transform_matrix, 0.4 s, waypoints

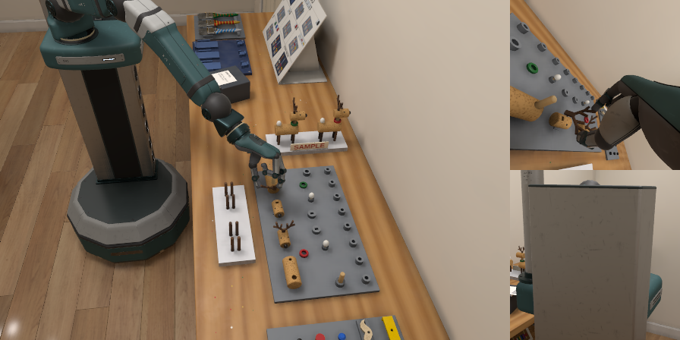R 668 547 922, 48 8 -87, 43 85 31, 26, tips 15 18 124, 15 74 125, 6 44 67. Base. Camera 1393 398 1707, -70 11 -71, 13 99 2
matrix: -0.767 0.426 0.479 0.668 0.523 0.849 0.082 0.547 -0.372 0.313 -0.874 0.922; gripper: 0.026; thumb: 0.015 0.018 0.124; index: 0.015 0.074 0.125; middle: 0.006 0.044 0.067
base: 0.000 0.000 0.000

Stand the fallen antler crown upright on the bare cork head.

matrix: -0.739 0.221 0.637 0.670 0.325 0.944 0.049 0.556 -0.591 0.243 -0.770 0.923; gripper: 0.012; thumb: 0.015 0.023 0.123; index: 0.015 0.070 0.124
